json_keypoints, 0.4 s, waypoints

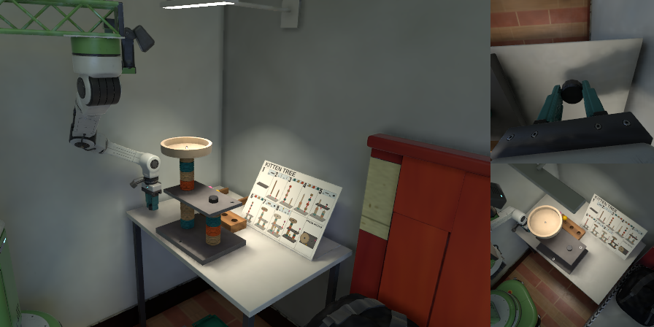R 531 384 781, 0 0 -100, -45 89 0, 37. Base. Camera 300 -1257 1541, 38 87 -31, 92 -39 4
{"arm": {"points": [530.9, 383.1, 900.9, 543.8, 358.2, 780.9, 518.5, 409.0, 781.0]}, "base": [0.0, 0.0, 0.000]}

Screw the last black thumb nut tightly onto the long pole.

{"arm": {"points": [637.6, 409.4, 1029.1, 654.8, 392.1, 909.1, 620.0, 426.1, 909.1]}, "base": [-0.1, -0.1, 0.000]}
